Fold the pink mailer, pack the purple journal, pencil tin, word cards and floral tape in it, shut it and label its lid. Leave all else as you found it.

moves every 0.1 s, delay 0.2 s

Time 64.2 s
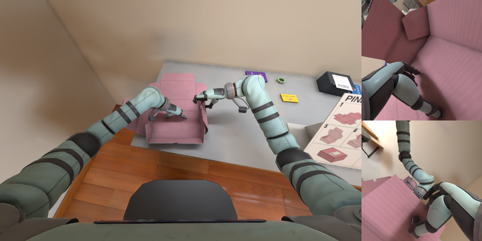C558 R524608335449586501414449501028t513512590i513568592m505537562e593602273 L493642341499599514400499502061t513510603i513409603m505464563e421598285 E500552

R536494502500500495500e518488498 Li500500499
R532494504499500492500m500501500
R526494507499500490500
R519494511500499487500
R514493513500499486500 Li501500499
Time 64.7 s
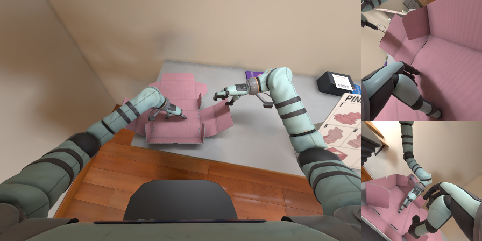C558 R545604337461592501408461501028t513511590i513568592m505537562e603593273 L493642341499599514400499502061t513510603i513409603m505464563e421598285 E500552

R507495509500500490500 Li501500499
hold
hold
hold
Rt500499501i500502501m500500501
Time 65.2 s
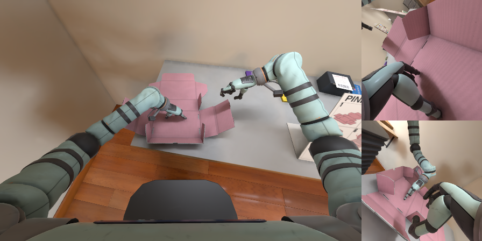C558 R550602340474597501403474501029t513511590i513568592m505537562e605587278 L493642341499599514400499502061t513510603i513409603m505464563e421598285 E500552

Rt501492507i500512504m500503510
Rt501480510i501527504m498522530
Rt501469505i504534499m498555533
Rt499465492i505529494m499567518
Ri504517493m500551501
Rm501525493
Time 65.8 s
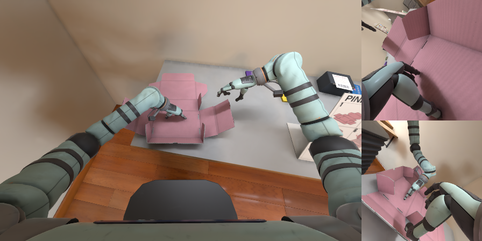C558 R549602340474597501403474501081t514487600i515598595m503569598e605587278 L493642341499599514400499502061t513510603i513409603m505464563e421598285 E500552

Rm500511494
Rm500506497 Li500500499
R491503506500499497500t500506505i500495505m500495505 Li500500499
R474510517500497492500t500512509i500489509m500489509 Li500500499
R462515525500495489500i500489509m500488509 Li501500499
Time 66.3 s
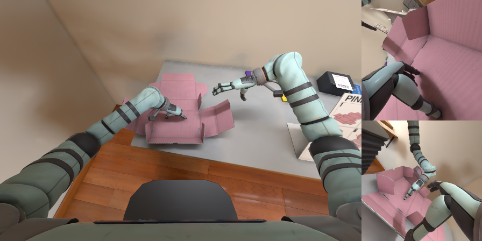C558 R549603340475597501403475501081t513469589i518610590m503610591e604587279 L493642341499599514400499502061t513510603i513409603m505464563e421598285 E500552

R459516528500495488500t500508506i500487509m500488508 Li501501499
R462520526501495488500t500504503i500487508m500488507
R466526522502496489500t500503501i500486506m500488504
R475529516502497492500t500504502i500486504m500487502
R488528508t500506503i500490501m500489500
